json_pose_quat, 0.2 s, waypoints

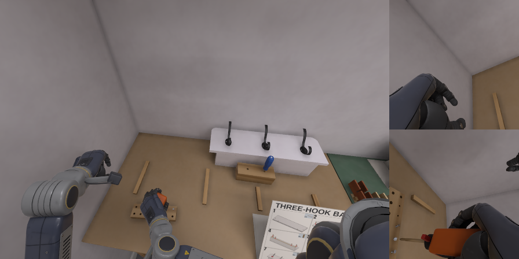R 387 72 1046, 58 -28 -77, 69 67 27, 35, tips 2 18 123, 22 66 125, 6 70 124, -12 63 121, -27 67 109. L 460 213 1215, 26 0 -97, -97 -1 -26, 13, tips 15 -27 124, 15 -67 126, 6 -43 74, -10 -41 66, -22 -39 60. Base. Camera 113 -15 1708, 69 -14 -71, -20 -98 0
{"right": {"position": [0.387, 0.072, 1.046], "rotation": [0.342, 0.405, 0.848, -0.003], "gripper": 0.035, "thumb": [0.002, 0.018, 0.123], "index": [0.022, 0.066, 0.125], "middle": [0.006, 0.070, 0.124], "ring": [-0.012, 0.063, 0.121], "little": [-0.027, 0.067, 0.109]}, "left": {"position": [0.460, 0.213, 1.215], "rotation": [0.092, -0.703, 0.699, -0.094], "gripper": 0.013, "thumb": [0.015, -0.027, 0.124], "index": [0.015, -0.067, 0.126], "middle": [0.006, -0.043, 0.074], "ring": [-0.010, -0.041, 0.066], "little": [-0.022, -0.039, 0.060]}, "base": [0.000, 0.000, 0.000]}

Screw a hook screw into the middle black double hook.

{"right": {"position": [0.383, 0.073, 1.044], "rotation": [0.353, 0.404, 0.844, 0.000], "gripper": 0.020, "thumb": [0.008, 0.059, 0.110], "index": [0.020, 0.050, 0.119], "middle": [0.005, 0.058, 0.120], "ring": [-0.012, 0.062, 0.120], "little": [-0.027, 0.066, 0.109]}, "left": {"rotation": [0.093, -0.703, 0.699, -0.094], "gripper": 0.014, "thumb": [0.015, -0.026, 0.124], "index": [0.015, -0.066, 0.125], "middle": [0.006, -0.044, 0.074], "little": [-0.021, -0.039, 0.060]}}
